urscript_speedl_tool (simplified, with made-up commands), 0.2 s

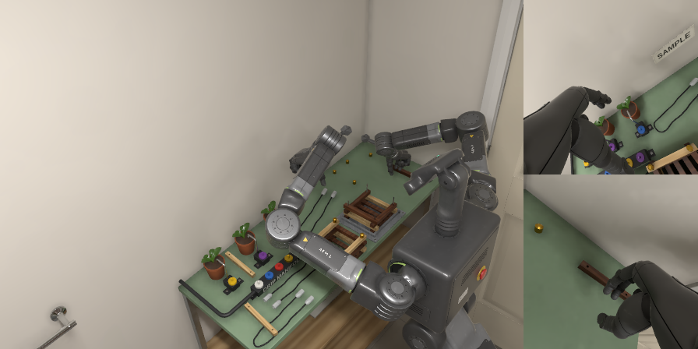R 414 1322 1582, 2 100 -2, 72 0 70, 29, tips 15 25 125, 24 69 126, 6 69 126, -10 41 66, -21 39 59. L 54 1063 1275, 0 100 0, 71 0 -70, 96, tips 15 12 123, 23 -106 124, 6 -106 125, -10 -40 66, -21 -39 60. Base. Camera 1391, -6 63 77, 100 10 0

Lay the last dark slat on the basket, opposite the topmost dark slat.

right: speedl(in_tool([0.022, 0.202, 0.033, 0.01, 0.07, 0.00]), a=5)
right: rq_move(177)
right: set_thumb([0.000, 0.000, 0.000])
right: set_index([0.000, 0.000, 0.000])
right: set_middle([0.000, 0.000, 0.000])
right: set_ring([0.000, 0.000, 0.000])
right: set_little([0.000, 0.000, 0.000])
left: speedl(in_tool([0.000, 0.000, 0.000, 0.00, 0.00, 0.00]), a=5)
left: rq_move(0)
left: set_thumb([0.000, 0.000, 0.000])
left: set_index([0.000, 0.000, 0.000])
left: set_middle([0.000, 0.000, 0.000])
left: set_ring([0.000, 0.000, 0.000])
left: set_little([0.000, 0.000, 0.000])
set_base([0.000, 0.000, 0.00])
